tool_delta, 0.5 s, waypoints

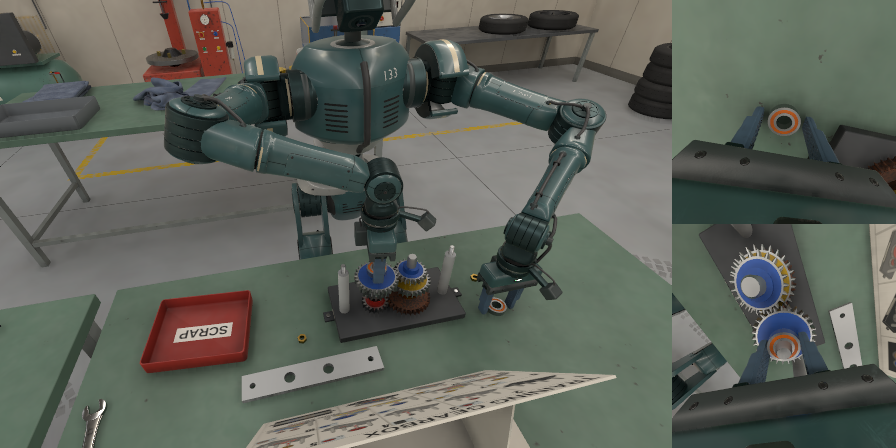R 65 512 493, 0 100 0, 4 0 -100, 40. L 335 630 486, -1 100 0, -98 -1 -21, 55. Base. Camera 1443, -2 62 78, 100 3 0

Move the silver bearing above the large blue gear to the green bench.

R501500496500500516461 L500500500500500500500 B500500500
